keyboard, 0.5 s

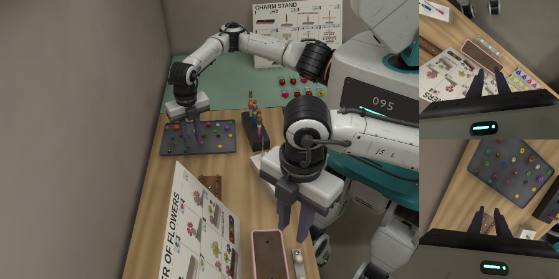R -123 738 847, -2 100 3, 92 0 40, 30. L 109 565 373, 0 100 0, 70 0 -71, 30. Base. Camera 864, -6 66 75, 100 9 0

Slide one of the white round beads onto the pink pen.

R> a13 f7 w8 k2 e1 l1
